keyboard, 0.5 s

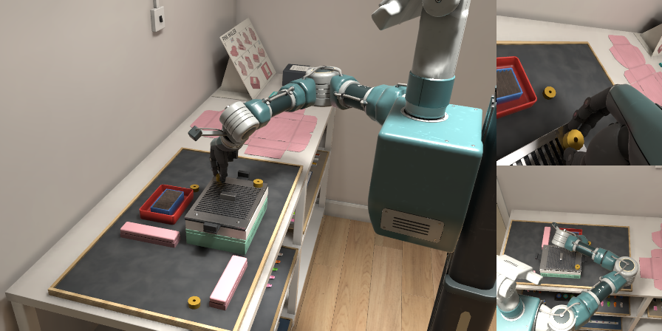R -64 632 1114, -1 100 0, -32 -1 95, 20, tips 15 28 124, 24 62 125, 6 63 126, -10 43 56, -22 42 51. Base. Camera 743, 1 48 88, 100 -2 0

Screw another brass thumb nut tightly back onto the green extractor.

> a1 r2 q58 z18 thumb 0 -10 0 index 0 11 0 middle 0 14 0 ring 0 -3 3
